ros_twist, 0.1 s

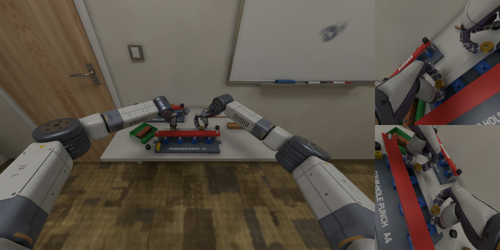R 715 -76 56, 0 0 -100, 77 64 0, 35, tips 15 22 124, 24 71 125, 7 72 125, -10 41 66, -22 39 60. L 714 84 55, 0 0 -100, -99 10 0, 35, tips 15 -22 125, 24 -72 125, 7 -71 126, -10 -40 65, -22 -39 59. Base. Head 0 38. Camera 136 1 527, 79 0 -62, 0 -100 0

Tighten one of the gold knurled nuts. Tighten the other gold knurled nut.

right_twist: {linear: {x: 0.000, y: 0.000, z: 0.000}, angular: {x: -0.01, y: 0.01, z: 1.51}}
right_gripper: {position: 0.025}
right_thumb: {thumb_x: -0.001, thumb_y: 0.025, thumb_z: 0.000}
right_index: {index_x: 0.000, index_y: -0.025, index_z: 0.000}
right_middle: {middle_x: 0.000, middle_y: -0.024, middle_z: 0.000}
right_ring: {ring_x: 0.000, ring_y: 0.000, ring_z: 0.000}
right_little: {little_x: 0.000, little_y: 0.000, little_z: 0.000}
left_twist: {linear: {x: 0.003, y: -0.003, z: -0.007}, angular: {x: 0.00, y: -0.01, z: 1.51}}
left_gripper: {position: 0.024}
left_thumb: {thumb_x: -0.001, thumb_y: -0.030, thumb_z: 0.000}
left_index: {index_x: 0.000, index_y: 0.025, index_z: 0.000}
left_middle: {middle_x: 0.000, middle_y: 0.030, middle_z: 0.000}
left_ring: {ring_x: 0.000, ring_y: 0.000, ring_z: 0.000}
left_little: {little_x: 0.000, little_y: 0.000, little_z: 0.000}
cmd_vel: {linear: {x: 0.000, y: 0.000}, angular: {z: 0.00}}
head: {pan: 0.00, tilt: 0.00}
